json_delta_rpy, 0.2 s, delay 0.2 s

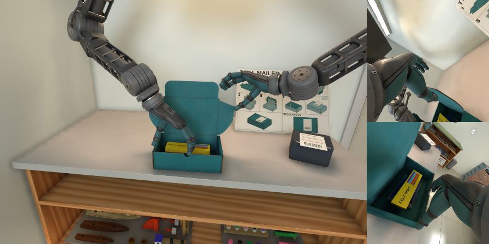R 171 -94 85, 0 -6 -100, 6 100 -5, 96, tips 15 -11 123, 21 104 124, 4 105 125, -13 105 122. L 13 86 210, -13 -73 -67, 66 44 -61, 77, tips 15 -1 125, 21 -93 126, 4 -93 126, -13 -93 121. Base. Camera 738 14 387, -92 -12 -36, -14 99 2

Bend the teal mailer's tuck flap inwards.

{"right": {"position": {"x": 0.2, "y": -1.1, "z": -6.3}, "grip": 0.99, "index": {"index_x": 0.0, "index_y": 1.0, "index_z": -0.5}}, "left": {"position": {"x": 2.3, "y": -18.9, "z": 0.5}, "rotation": {"roll": 0.0, "pitch": 0.0, "yaw": 0.2}, "grip": 0.79, "thumb": {"thumb_x": 0.0, "thumb_y": -2.0, "thumb_z": 0.0}, "index": {"index_x": 0.0, "index_y": 1.6, "index_z": 0.0}, "middle": {"middle_x": 0.0, "middle_y": 2.1, "middle_z": 0.0}, "ring": {"ring_x": 0.0, "ring_y": 2.6, "ring_z": 0.0}}}
